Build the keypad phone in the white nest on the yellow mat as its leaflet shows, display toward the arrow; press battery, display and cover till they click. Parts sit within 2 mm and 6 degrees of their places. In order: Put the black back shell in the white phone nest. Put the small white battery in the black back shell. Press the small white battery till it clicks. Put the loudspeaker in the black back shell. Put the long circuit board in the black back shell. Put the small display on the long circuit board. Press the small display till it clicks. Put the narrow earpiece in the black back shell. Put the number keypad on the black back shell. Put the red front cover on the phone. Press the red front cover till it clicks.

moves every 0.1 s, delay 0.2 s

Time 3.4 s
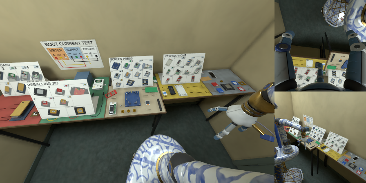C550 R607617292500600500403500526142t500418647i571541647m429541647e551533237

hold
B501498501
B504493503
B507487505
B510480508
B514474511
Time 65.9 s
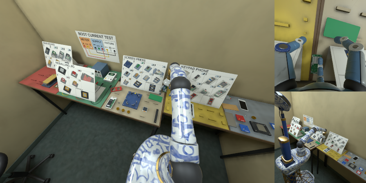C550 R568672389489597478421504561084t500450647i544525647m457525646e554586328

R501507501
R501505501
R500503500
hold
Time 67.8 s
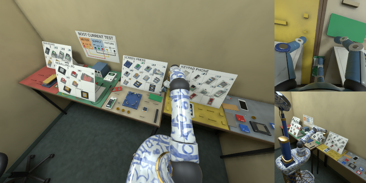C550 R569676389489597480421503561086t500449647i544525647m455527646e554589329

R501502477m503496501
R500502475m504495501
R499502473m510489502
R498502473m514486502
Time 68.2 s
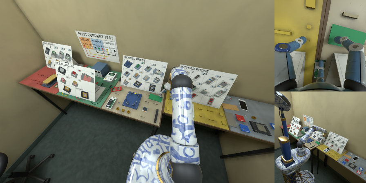C550 R569676381488597481421502561095t500449647i544525647m445536645e552578324

R497501474m515485501
R496501475m511487500
R494499478m502498500
R494500479m497502500
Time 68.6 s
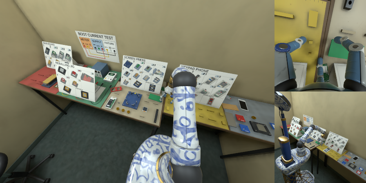C550 R568676371488597480421503561083t500450647i544525647m458524647e551572321

R495500482
R496499487
R498499494
hold
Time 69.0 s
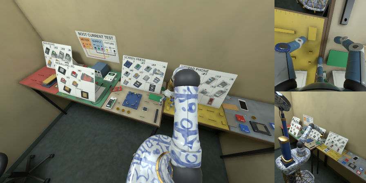C550 R565677363488597479421504561084t500449647i544525647m457524647e549566317

R500500500
hold
hold
R501493505
R502487513
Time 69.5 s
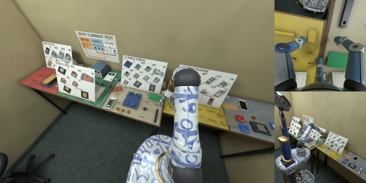C550 R565676362488597479421504561084t500449647i544525647m457525647e549565316

R503488524
R504492535
R505497540
R505500541
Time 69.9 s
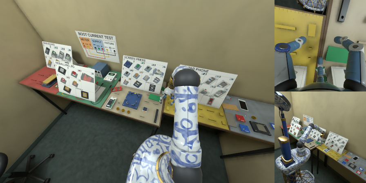C550 R566672368488597479421504561084t500449647i544525647m457525647e550567318

R504503536
R503505529
R502506519
R502507510
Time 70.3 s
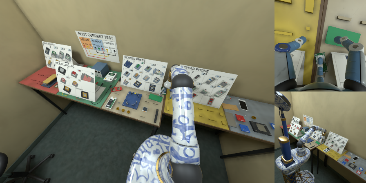C550 R568672384488597478421505561084t500449647i544525647m457525647e553581326

R501507505
R500507502
R500505500
R500504499
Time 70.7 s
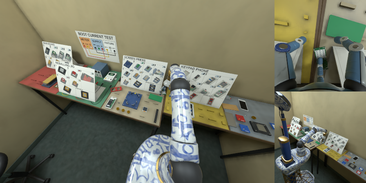C550 R568675390488597478421504561084t500449647i544525647m457525647e555589329

Rm499501500
hold
hold
hold
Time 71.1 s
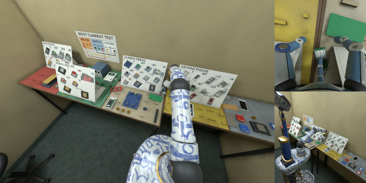C550 R569676390488597479421504561084t500449647i544525647m457525646e555589329

Rm498501500
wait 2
R498501495e494497500
R497501491m497501501
R495502486
R494502483
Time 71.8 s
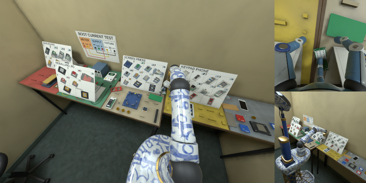C550 R568676389488597479421504561085t500449647i544525647m455525646e553587328

R493502481m501500501
R493502480m502500501
R493502480m503500501
R493502481m504499501
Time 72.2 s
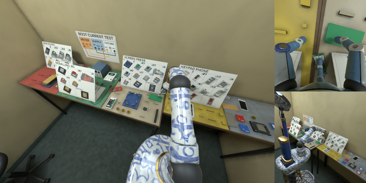C550 R566676382489597480421503561087t500449647i544525647m453526646e550579325

R494502484
R496502488m506498501
R497502492m507498501
R499502496m507498500
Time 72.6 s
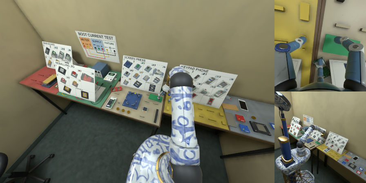C550 R564676376489597481421503561088t500449647i544525647m452527647e549574322

hold
Rm507498500
Rm507497500
hold
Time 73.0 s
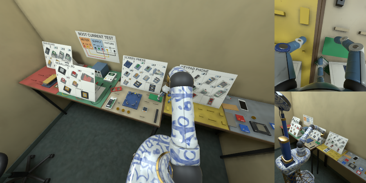C550 R563676375489597480421503561086t500449647i544525647m455526647e548573322

hold
R499497498t500505500i495497500m501499500
R499491498499499500500t500511495i490494494m500499500
R499487498501493501500t500512493i490494493m497501500
R498487497503485502500t500511490i492495492
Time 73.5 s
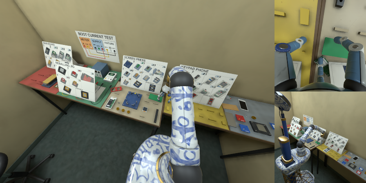C550 R563674374489597479421504561078t500454646i540523646m457525647e548572321

R497490497504476503500t500505494i496498494
R497492498506469504500t500503499i499499501m503498500
R497495501507465504500t500501502i497498501m507496499
R498497504507463504500t500500501i499499498m504498500
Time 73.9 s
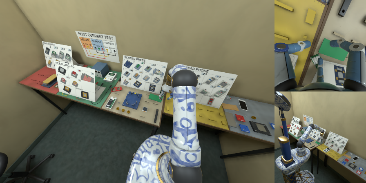C550 R562670373491598481407498538066t500464637i531518638m455526647e549568319

R499499508506463503500t500501497m507496497e503498498
R500500510506463502500m509495491e503501500
R501501514506462502500t500500501i500500501m503498500e505503502
R502502517506463502500t500501502i496498499m504498502
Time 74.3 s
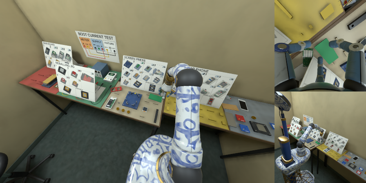C550 R562669376495599487403492476058t500465636i530517636m464521644e551565316

R503506519505465501500t500499501i500501500m502499496
R504509520505467501500t500500501i499500499m503498497
R504512518504472500500t500500501i498499499m505497496
R504514515503479500500t500500499i501501500m500500498
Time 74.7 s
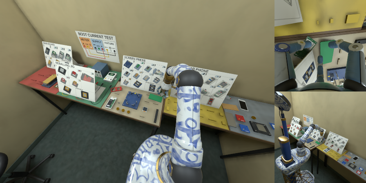C550 R563671384498600492425493434053t500465638i528516636m468518642e554568318

R502513510502488500500t500500499i500500499m500500499
R501511504502495500500t500502498i498499499m502499499
R500507501t500500499i501500500m499501499
R500502500t500502499i498499499m502499499
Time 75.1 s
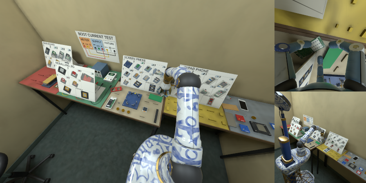C550 R564677389499600495446495416053t500465638i528517636m469518639e557574322

Rt500499499i503501501m499501498
Rm500500497
hold
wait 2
R502503499498500499500
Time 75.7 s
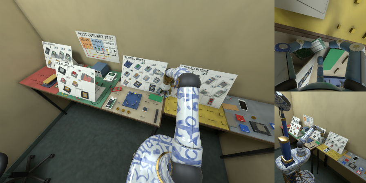C550 R564678389500600496446496416053t500466636i530517636m470517636e557575322

R504506499497501499500
R503508499498501499500
R502507499499501499500
R501505499
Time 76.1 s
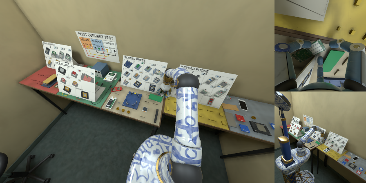C550 R565680389501600493445495417053t500466636i530517636m470517636e557577323

R500504500
hold
hold
hold
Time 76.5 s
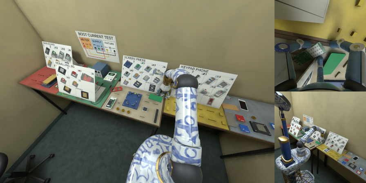C550 R565682389501600493445495417053t500466635i530517636m470517636e557578324

Rt500499501
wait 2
Rt500505497i496498496m504497497
R499502500i496498497
Ri496498497m504498497
Ri497498499m503498499
R500500499t500497502i499499499m501499499
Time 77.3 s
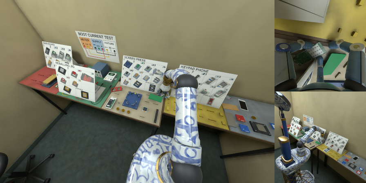C550 R565682389501600493445495417045t500470633i527515633m473515633e557578324

Rt500499501i496498498m504498498
Rt500500501
Rt500502499i496498499m505498499
hold
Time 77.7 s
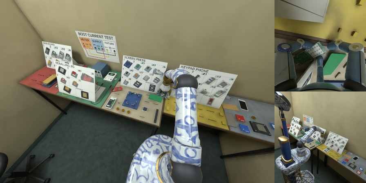C550 R565682389501600493445495417042t500468634i524514632m475514632e557578324

R500498500t500502498
R500495500t500503498i498499500m503497499
R501494499499501500500
R503494497499502499500
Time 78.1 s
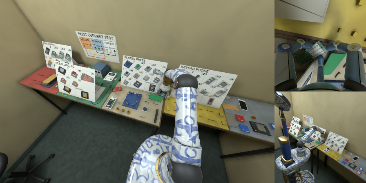C550 R565682389501600493445495417039t500469633i521512631m478514632e557578324

R506495494499504498500
R507495492499506498500t500503499i499499500m502498499
R509495491498507497500t500503501i503502502m498501502
R508497492498506497500
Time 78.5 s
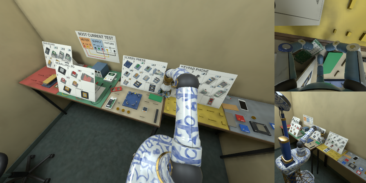C550 R567680387503600491441495420034t500471632i520511631m480512631e556577323

Rt500501501
R501499499
Rm499501500
R500500501500499500500t500497500i503501500m497502500
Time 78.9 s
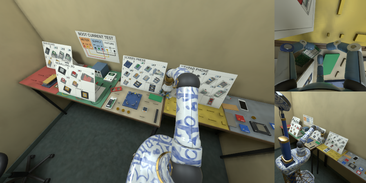C550 R569678385505599489436495424036t500474633i523513633m478512633e556575322

R499501504501496500500t500492502i507504503m492505503
R498501507502493500500i507504503
R497501508503491501500
R496502509503490501500
R497502508502491500500
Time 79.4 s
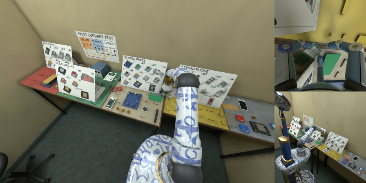C550 R569679387505599492441496419050t500467634i529516635m471517635e556576323

R497501507502492500500
hold
hold
hold
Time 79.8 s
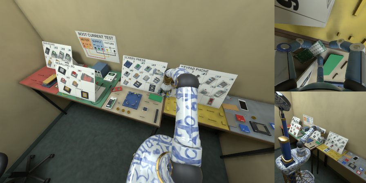C550 R568679390506600495451498413052t500466635i530517636m470517636e556576323

hold
R500500500
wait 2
R498502502500499500500
R497504503500498500500
R497505503
R498505502
